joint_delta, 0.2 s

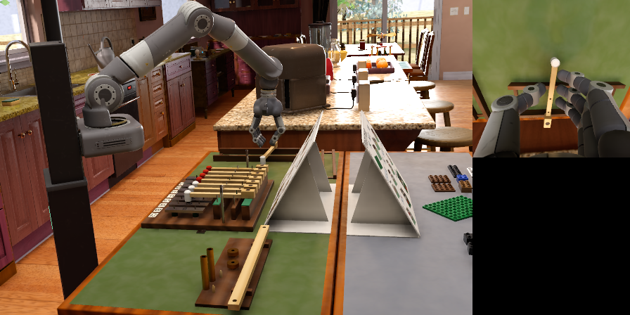R joints 5 52 22 80 -35 64 -142, 685 113 99, -6 4 -100, -81 58 7, 20, tips 0 -23 176, 30 20 178, 0 20 178, -30 20 178. Torso joints 788. Base. Camera -164 -1785 627, 34 90 -27, 93 -37 -6

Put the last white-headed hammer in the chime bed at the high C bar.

R500503499502501489506499t500500500i500499500m500500500r500500500 B500500500
